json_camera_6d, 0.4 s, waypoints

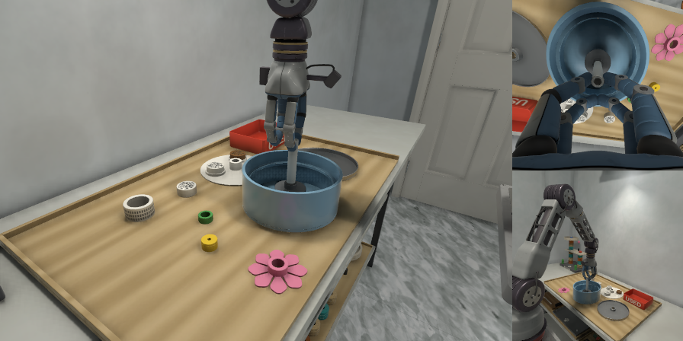R 56 -59 595, -1 90 44, -37 41 -84, 11, tips 19 -13 146, 18 14 146, -18 5 143, -18 -6 143. Base. Camera 362, 1 -90 -44
{"arm": {"position": [0.056, -0.059, 0.595], "rotation": [0.930, 0.171, -0.325, -0.367, 0.407, -0.836], "gripper": 0.011, "thumb": [0.019, -0.013, 0.146], "index": [0.018, 0.014, 0.146], "middle": [-0.018, 0.005, 0.143], "ring": [-0.018, -0.006, 0.143]}, "base": [0.000, 0.000, 0.000]}

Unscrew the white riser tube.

{"arm": {"position": [0.057, -0.052, 0.581], "rotation": [0.845, -0.228, 0.483, 0.534, 0.376, -0.757], "gripper": 0.000, "thumb": [0.019, -0.001, 0.141], "index": [0.018, -0.004, 0.138], "middle": [-0.018, -0.004, 0.139], "ring": [-0.018, 0.004, 0.139]}, "base": [0.000, 0.000, 0.000]}
